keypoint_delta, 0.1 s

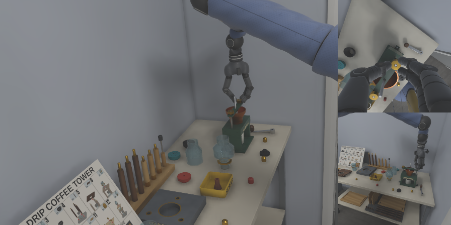R 239 632 1645, 1 100 0, 100 -1 5, 15, tips 0 -19 176, 15 18 177, -15 20 178. Base. Camera 1620, -5 37 93, 99 13 0

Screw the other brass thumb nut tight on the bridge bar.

R499502500517500510484500489t500509497i500496499m500491497 B500500500
